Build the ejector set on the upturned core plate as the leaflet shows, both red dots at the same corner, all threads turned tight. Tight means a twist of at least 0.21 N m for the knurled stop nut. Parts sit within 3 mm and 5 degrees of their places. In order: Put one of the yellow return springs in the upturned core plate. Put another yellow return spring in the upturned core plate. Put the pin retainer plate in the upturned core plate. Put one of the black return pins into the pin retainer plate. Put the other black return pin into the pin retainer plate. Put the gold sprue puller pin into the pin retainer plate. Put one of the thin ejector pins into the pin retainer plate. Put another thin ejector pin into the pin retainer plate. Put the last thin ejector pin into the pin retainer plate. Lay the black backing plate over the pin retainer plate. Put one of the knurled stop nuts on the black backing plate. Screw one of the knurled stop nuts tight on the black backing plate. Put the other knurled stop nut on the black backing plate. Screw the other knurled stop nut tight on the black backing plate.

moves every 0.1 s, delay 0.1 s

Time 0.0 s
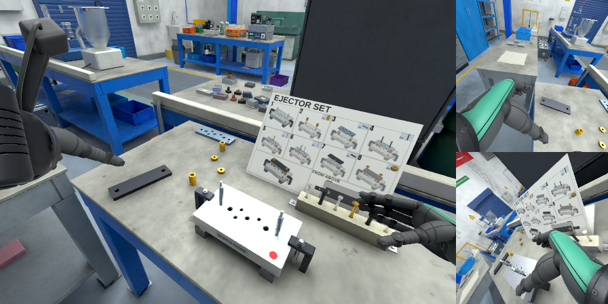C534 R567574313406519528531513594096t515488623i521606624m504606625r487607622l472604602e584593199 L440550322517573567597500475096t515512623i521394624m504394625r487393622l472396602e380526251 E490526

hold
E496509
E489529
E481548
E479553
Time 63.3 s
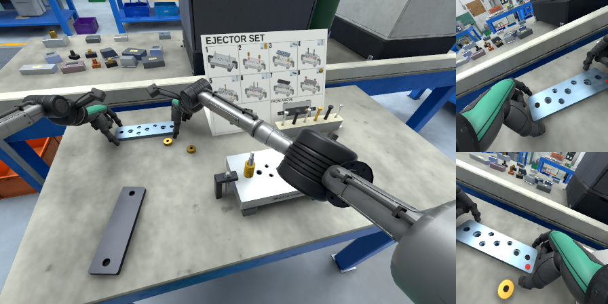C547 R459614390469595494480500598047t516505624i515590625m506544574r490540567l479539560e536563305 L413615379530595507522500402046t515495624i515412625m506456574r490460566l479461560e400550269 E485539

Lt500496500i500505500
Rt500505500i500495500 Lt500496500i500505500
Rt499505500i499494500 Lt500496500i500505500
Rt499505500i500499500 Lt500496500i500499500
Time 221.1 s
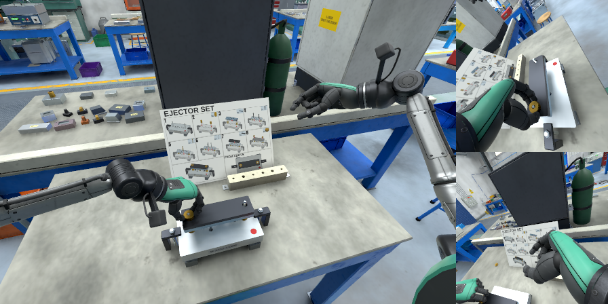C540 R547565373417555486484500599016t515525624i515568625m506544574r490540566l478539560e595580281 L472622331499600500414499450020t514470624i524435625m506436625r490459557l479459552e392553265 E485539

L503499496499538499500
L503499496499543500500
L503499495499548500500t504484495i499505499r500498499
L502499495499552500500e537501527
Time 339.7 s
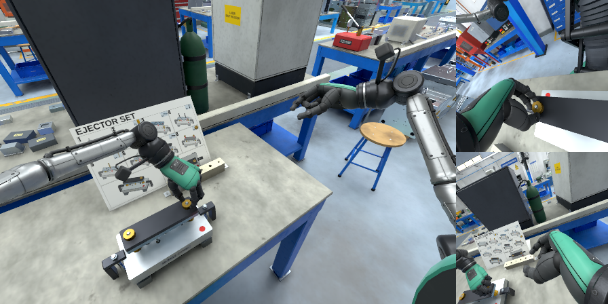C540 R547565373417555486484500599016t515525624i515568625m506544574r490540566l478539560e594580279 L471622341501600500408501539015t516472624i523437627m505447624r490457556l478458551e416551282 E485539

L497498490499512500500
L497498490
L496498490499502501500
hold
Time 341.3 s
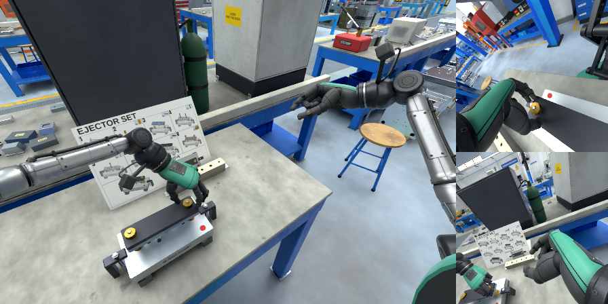C540 R547565373417555486484500599016t515525624i515568625m506544574r490540566l478539560e595580281 L471622342500600499400500493042t515483624i523427625m506424625r490460561l478461556e402549276 E485539

L500499500500467500500r500500502l501501502
L501499500500480499500r500500502l501501503
hold
Lr500499501
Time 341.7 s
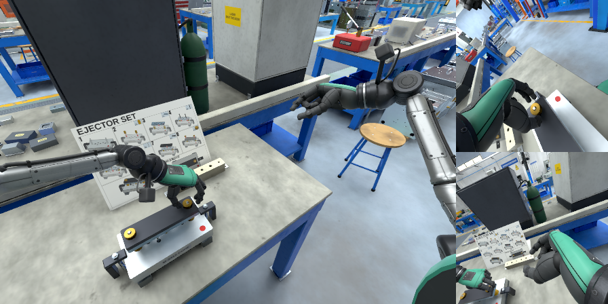C540 R547565373417555486484500599016t515525624i515568625m506544574r490540566l478539560e594580281 L471622342501600499410501456037t515479624i524427626m506427625r490461565l479461559e397544274 E485539

Lr500499501
Lt500498500i500504500m500503500
L500499500500501500500t500496500i500506500m500505500
L500499500500502500500t500496500i500506500m500505500
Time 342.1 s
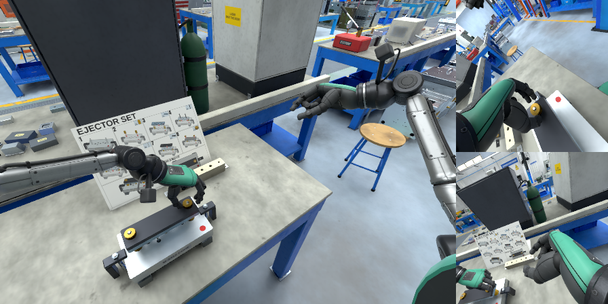C540 R547565373417555486484500599016t515525624i515568625m506544574r490540566l478539560e594580281 L471622342501600499410501456033t515478624i524431626m506429625r490460566l479461559e397544273 E485539

L500500500500502500500t500496500i500506500m500505500
Lt500501500i500506500m500505500
Li500506500m500505500
Li500506500m500505500
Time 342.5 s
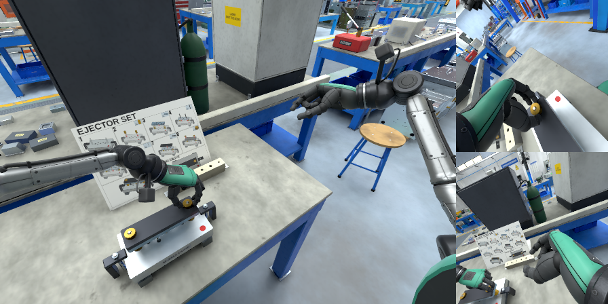C540 R547565373417555486484500599016t515525624i515568625m506544574r490540566l478539560e594580281 L471622342501600499409501458026t515478624i524438626m506436625r490460566l479461559e398544274 E485539

Li500507500m500505500
Li500501499m500505500
Lm500505500
L499500500t500497500i499504499m500501500
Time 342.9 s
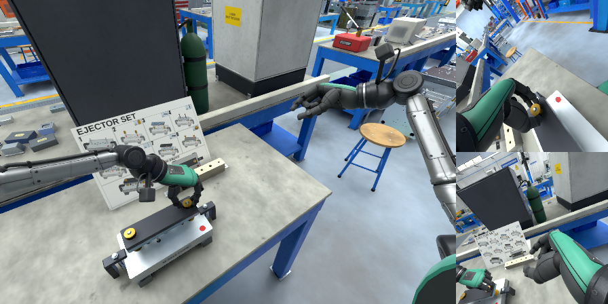C540 R547565373417555486484500599016t515525624i515568625m506544574r490540566l478539560e594580281 L471622342501600499409501458023t515479624i524440626m506441626r490460566l479461559e398544274 E485539

Lt501486497i498511498m500505497r500500499l500499499
Lt502477494i497515496m500509495r500500497l501500497
Lt502475493i497516494m499511494l501500497
L499500500500501500500t501478494i497514494m499510495r500500497l501500497
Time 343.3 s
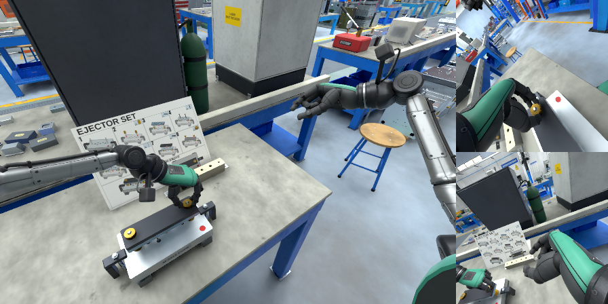C540 R547565373417555486484500599016t515525624i515568625m506544574r490540566l478539560e594580281 L471622342501600499409501458019t516476624i524441626m506442625r490460563l479461557e398545274 E485539

Lr500500497l501500497
L499499500500501500500t501476493i497515494
L500499500501508501500t502473492i497517494m500511495r500500497l500500498
L500499499501515500500t502471490i497518493m500512494l500499498e506505504
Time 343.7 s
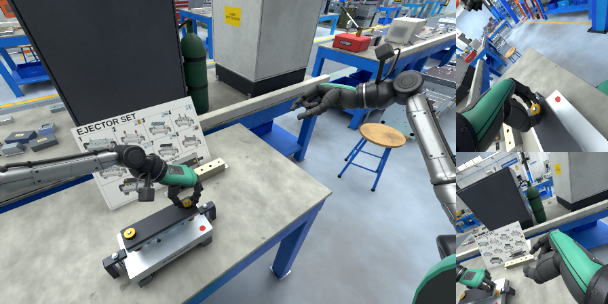C540 R547565373417555486484500599016t515525624i515568625m506544574r490540566l478539560e594580281 L471622342501600500407501463019t516476624i524441626m506442625r490460560l479461554e398545274 E485539

L500499498500518500500t501469489i496519492m500513493r500499497
L501499497500519500500t499470489l500499498
L501499496500520499500i495520491
L501499495500520499500
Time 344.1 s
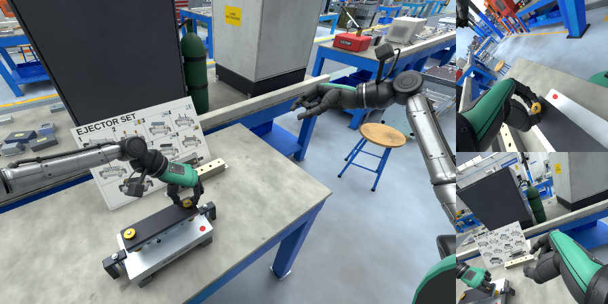C540 R547565373417555486484500599016t515525624i515568625m506544574r490540566l478539560e594580280 L471622342501600500401501488018t517475624i526440627m507443625r490459557l479460552e402549275 E485539

L501499494500520500500i494522491m499511494r499499499l500499499
L501499493499520501500
L501498493499520501500
L500498492499520500500t497472490i499525490r500498499l500499500
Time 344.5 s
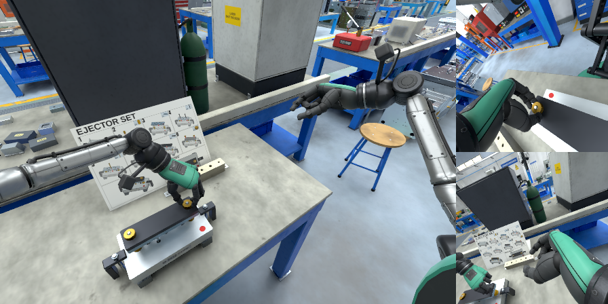C540 R547565373417555486484500599016t515525624i515568625m506544574r490540566l478539560e594580280 L471622342501600500401501516017t520474624i520438627m505445624r490459556l478459551e408551278 E485539

L500498492499520500500e516499509
L499498491499520500500t492472490m500508495e517498509
L499498490500521500500t498471489i489518493m500509494e517499509
L498498490499520501500
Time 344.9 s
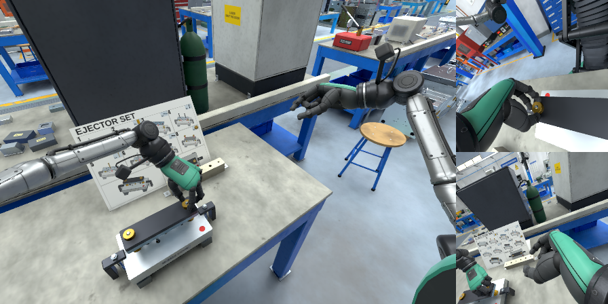C540 R547565373417555486484500599016t515525624i515568625m506544574r490540566l478539560e594580280 L471622341502600501409502542014t515473624i531440626m505447624r490457556l478458551e415551282 E485539

L498498490499513501500
hold
hold
L499498492499500501500t500480494i494517495m501506496
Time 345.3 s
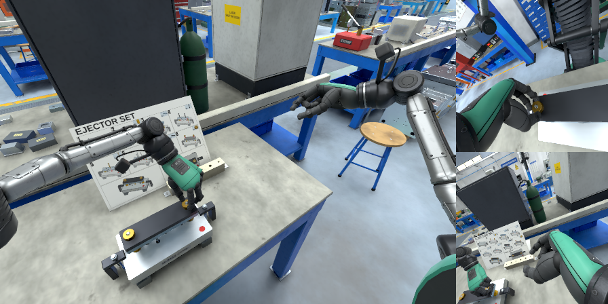C540 R547565373417555486484500599016t515525624i515568625m506544574r490540566l478539560e594580279 L471622341502600500414502552014t517472623i528438627m504447624r490457556l478458551e419551283 E485539

L500498494499499501500t500493499i498506499m501502499
L500499494500499501500t500501500i500499500m500499500
L500499494500498501500t500501500m500498500
L499499496500494501500t500500499i500498499m500498499
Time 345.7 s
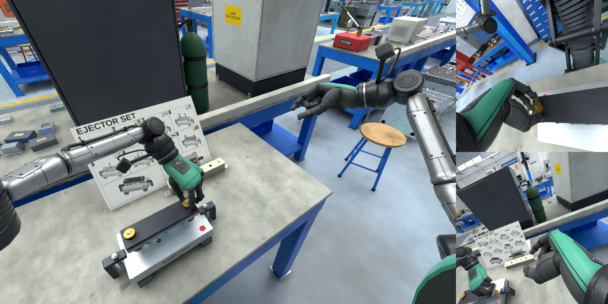C540 R547565373417555486484500599016t515525624i515568625m506544574r490540566l478539560e594580281 L471622341501600500413501550020t516476624i528437627m504445625r490457556l478458551e419551284 E485539

L499499497500488501500t501500499i500497499m500498499
L500500498500474500500t501503499i499493499m500494499r500501501l500501501
L500500499500462500500t500509500i498488499m500483500r500501502e461495481
L499499499499458500500t499509501i497492500m502482501r500502506l500501504
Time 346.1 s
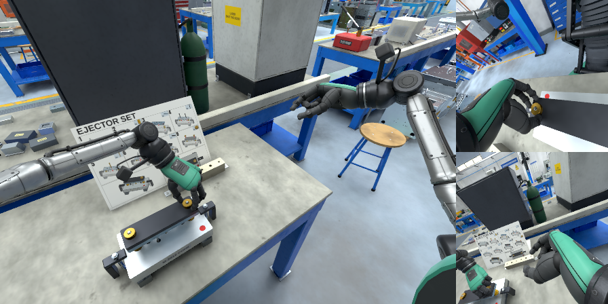C540 R547565373417555486484500599016t515525624i515568625m506544574r490540566l478539560e594580281 L471622341500600500401500516032t517480623i527429626m504436624r490458557l478459551e408551279 E485539

L500499500500458500500t499504501i498497500m502490501r500501504l501503505
L501500500500461500500t499498501i498501500m502499501l501502505e476483487
L501499500500467499500t499495500r500502503l501501504
L501499500500481499500t499495500r500502503
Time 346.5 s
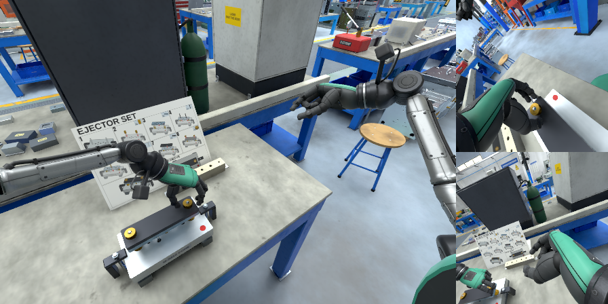C540 R547565373417555486484500599016t515525624i515568625m506544574r490540566l478539560e594580281 L471622342501600499408500461040t515482625i524427626m506427625r490460562l479461557e398544274 E485539

Lr500501503
L500500499500499500500l500500501
Lr500499502l500500501
hold
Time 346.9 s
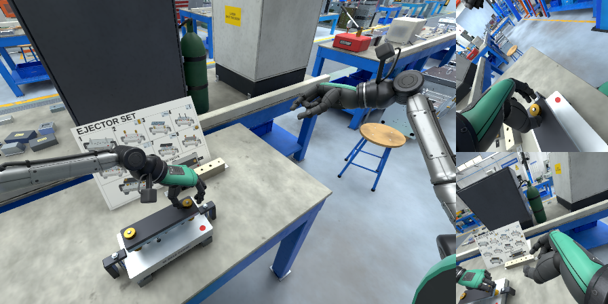C540 R547565373417555486484500599016t515525624i515568625m506544574r490540566l478539560e594580281 L471621342501600499410501456037t515479624i524427626m506427626r490460565l479461559e397543274 E485539

Lt500497500i500505500m500503500
L499500501500501500500t500495500i500507500m500505500
L498500502500503500500t500495500i500507500m500505500
L498499502t500499500i500507500m500506500
Lt500501500i500507500m500505500
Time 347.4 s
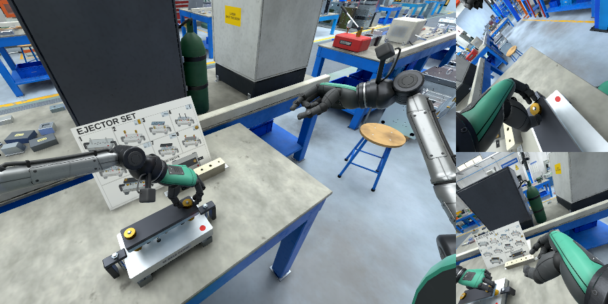C540 R547565373417555486484500599016t515525624i515568625m506544574r490540566l478539560e594580281 L470622342501600499409501458028t515476625i524434626m506432626r490460566l479461560e398544274 E485539

Li500507500m500506500
Li500502499m500506500
Lm500506500
Lm500506500
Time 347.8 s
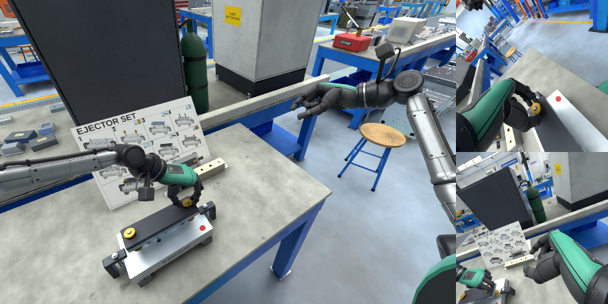C540 R547565373417555486484500599016t515525624i515568625m506544574r490540566l478539560e594580281 L470621342501600499409501458023t515478625i524438626m506440626r490460566l479461560e398544274 E485539

Lt500493499i499505499m500503499
Lt501481495i498511497m500508495r500500498l500500498
Lt503471491i497516495m499513493r500500497l501500497
Lt503472491m499513493r500500497
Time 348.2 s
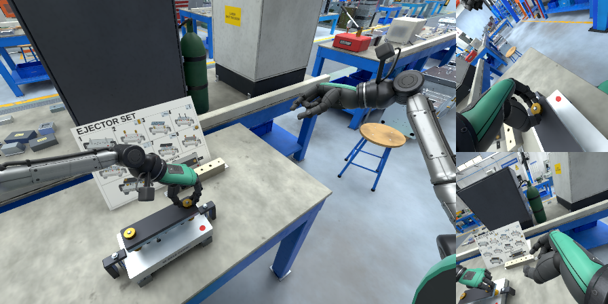C540 R547565373417555486484500599016t515525624i515568625m506544574r490540566l478539560e594580281 L470621342501600499409501458019t515475624i524439626m506441625r490460564l479461558e398544274 E485539

Lt502478494i498512496m499510495r500500497l501499497
Lr500500497
Lr500500497l500500498
L500500500500502500500r500500497l500500498
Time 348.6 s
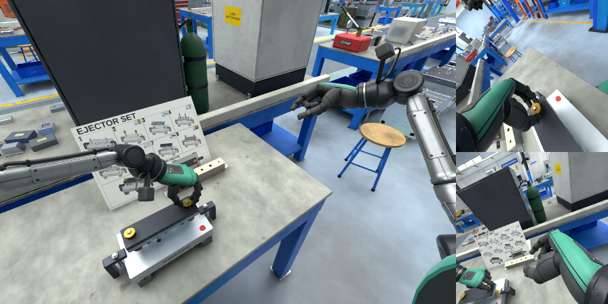C540 R547565373417555486484500599016t515525624i515568625m506544574r490540566l478539560e594580281 L470621342501600499409501458019t515475624i524439626m506442625r490460560l479460555e398544274 E485539

L500500499500508500500
L500500499501515500500r500499498l500499498
L500500498500518500500
L501499497500519500500t500476492i497515494m500510495r500499498l500499498e510506506
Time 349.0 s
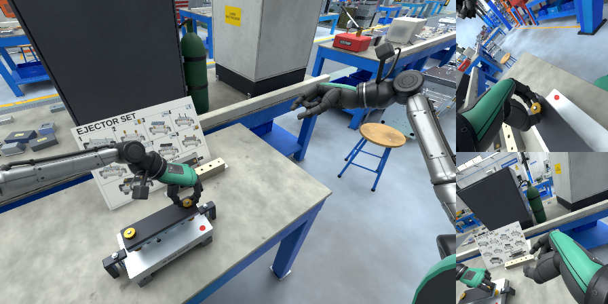C540 R547565373417555486484500599016t515525624i515568625m506544574r490540566l478539560e594580281 L470621342501600500403501475019t517474624i524438626m506442625r490459558l479460552e400547274 E485539

L501499496500519499500t499473490i497517493m500512494r499499499
L501499495500520499500t499471489i497519493m500512494r499499499l500499499
L501499494500520500500i497519492r499498499
L501499493500520501500i497520492
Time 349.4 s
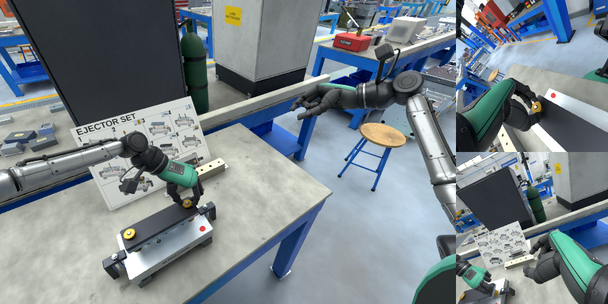C540 R547565373417555486484500599016t515525624i515568625m506544574r490540566l478539560e594580280 L470622342502600501400502503017t517473624i524437626m506444625r490458556l478458551e405550276 E485539

L501499492499520500500i497521492
L500499492499520500500
L500499491499520500500t496472490m500508496e516499509
L499498490499520501500t504472490i496518493m499509494
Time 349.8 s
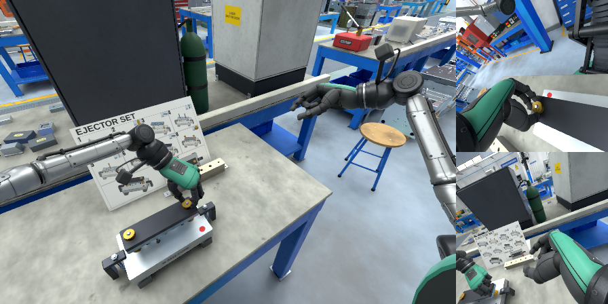C540 R547565373417555486484500599016t515525624i515568625m506544574r490540566l478539560e594580280 L471622342502600501405502530014t514471623i525437626m506447624r490457556l478458551e412551280 E485539

L498498490499520501500
L497498490499519501500
L498498490499512501500
L498498490499505501500
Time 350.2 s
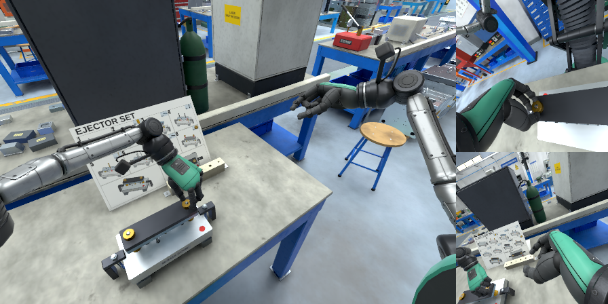C540 R547565373417554486484500599016t515525624i515568625m506544574r490540566l478539560e594580279 L470622341501600500414501551014t515471624i524436626m504449623r490457556l478458551e419551283 E485539

hold
hold
L498498492t501486496i499510497m501503498
L498498494499499500500t501500500i500501500m500500499
L498498495t500501500i500499500m500499500
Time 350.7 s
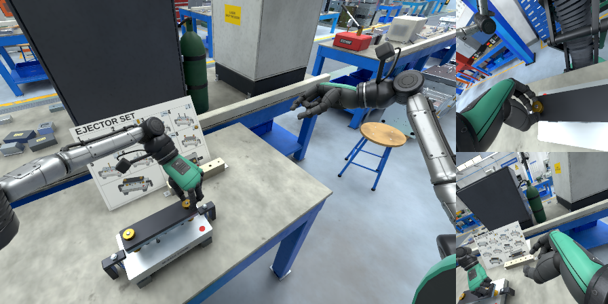C540 R547565373417555486484500599016t515525624i515568625m506544574r490540566l478539560e594580280 L471622341501600500414501551014t515472624i524436626m504449623r490457556l478458551e419552283 E485539

L498498495500498501500t500501500i500498500m500498500
L498499495500494501500t500501500i500498500m500498500
L498499495499488500500t500502500i500497500m500497500
L498500497499474500500t501507499i500493499m500486500r500501504l500501503e471496488
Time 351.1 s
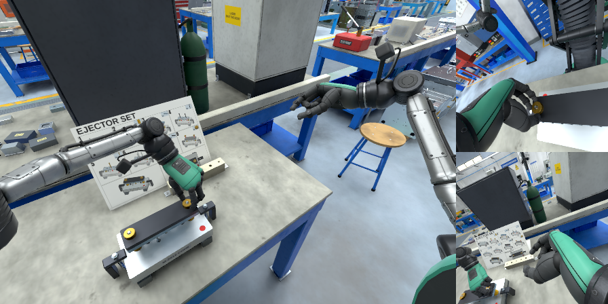C540 R547565373417555486484500599016t515525624i515568625m506544574r490540566l478539560e594580280 L471621341501600500411501545021t514475624i524434626m504444624r490457556l478458551e416552283 E485539

L499500498499462501500t501509500i500493499m501481500
L499499499500457500500t501506500i500496499m502481500r501503504l501502506
L500499500500458500500t500500501m502493502r500501505l500501503e468488482
L501499501500462500500t500496500m501501501r500501505l500500503
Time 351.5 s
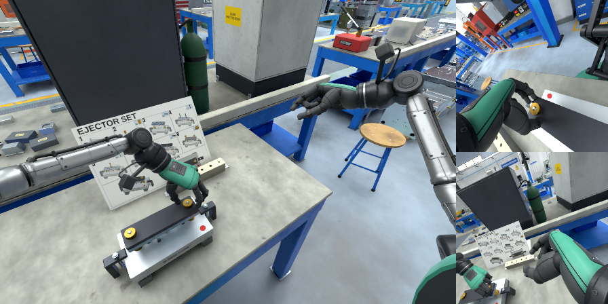C540 R547565373417555486484500599016t515525624i515568625m506544574r490540566l478539560e595580281 L470622342500600500400500493042t515483624i524427625m505424624r490460561l478460556e402548276 E485539

L501499501500467499500r500499503l500500502
L501499500500480499500t500498500r500500502
Lm501501500l501500501
Lr500500501l501500501
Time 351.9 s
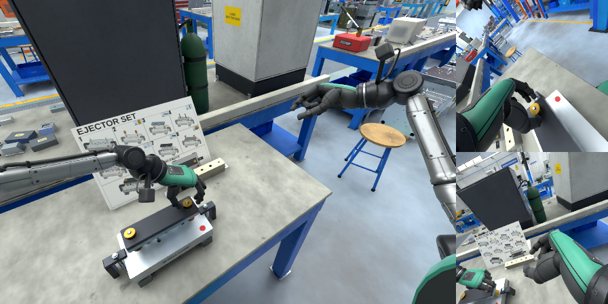C540 R547565373417555486484500599016t515525624i515568625m506544574r490540566l478539560e594580281 L471621342501600499410501456037t515479624i524427625m506427625r490460565l478460558e397543273 E485539

Lr500500501
Lt500498500i500502500m500502500l500501501
L500500501500501500500t500495500i500504500m500504500
L500500502500502500500i500504500m500504500
L500500501500502500500t500496500i500504500m500504500
